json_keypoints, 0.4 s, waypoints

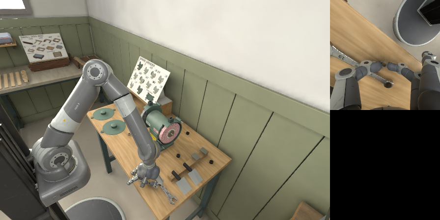R 402 -219 12, 0 1 -100, -57 82 1, 12, tips 0 -20 157, 30 105 172, 0 15 159, -30 112 167. Base. Camera 125 -645 882, 52 62 -58, 79 -61 5
{"arm": {"points": [402.3, -220.1, 132.1, 411.2, -232.4, 12.0, 392.9, -206.1, 12.2], "thumb": [0.0, -20.1, 157.4], "index": [30.3, 104.7, 172.3], "middle": [0.0, 15.3, 159.4], "ring": [-30.3, 111.9, 167.2]}, "base": [0.0, 0.0, 0.000]}

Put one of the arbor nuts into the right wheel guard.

{"arm": {"points": [406.9, -225.1, 167.2, 427.6, -223.9, 48.6, 413.5, -209.6, 48.0], "thumb": [0.0, -13.1, 154.6], "index": [30.3, 100.5, 173.9], "middle": [0.0, 7.4, 155.5], "ring": [-30.3, 99.6, 174.8]}}
